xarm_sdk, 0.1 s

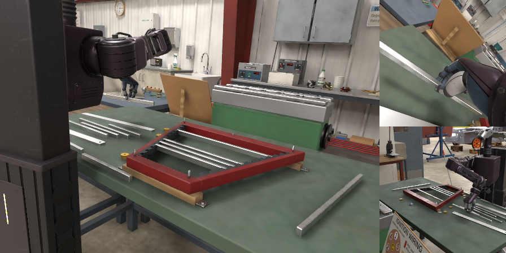R 527 110 113, 0 0 -100, 96 -27 0, 7, tips 13 29 104, 21 48 106, 5 49 105, -8 35 48, -18 34 43. Base. Camera -538 -608 335, 90 34 -27, 37 -93 7
arm.set_servo_cartesian([526.9, 110.3, 113.2, -180.0, 0.1, 74.5])
arm.set_gripper_position(77)
arm.move_thumb(12.6, 28.8, 104.4)
arm.move_index(20.9, 48.0, 105.6)
arm.move_middle(5.3, 49.4, 104.8)
arm.move_ring(-8.2, 34.5, 47.6)
arm.move_little(-18.2, 34.3, 43.4)
base.move(0.0, 0.0, 0.0)

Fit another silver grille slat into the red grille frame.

arm.set_servo_cartesian([527.0, 111.9, 114.2, -180.0, 0.1, 74.5])
arm.set_gripper_position(0)
arm.move_thumb(14.7, 43.3, 98.6)
arm.move_index(18.7, 40.6, 102.8)
arm.move_middle(4.4, 43.5, 102.0)
arm.move_ring(-8.2, 34.6, 47.3)
arm.move_little(-17.9, 34.3, 43.4)
base.move(-5.7, -12.0, -0.4)
